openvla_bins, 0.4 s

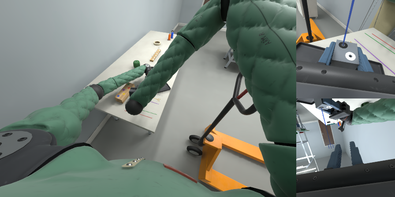R -33 -88 644, 16 -60 78, -99 -10 13, 22. L 70 -106 858, 42 84 -33, -90 34 -27, 48. Camera 669, 0 -62 -78

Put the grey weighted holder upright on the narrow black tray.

127 128 128 128 128 128 50 128 132 133 128 127 126 83
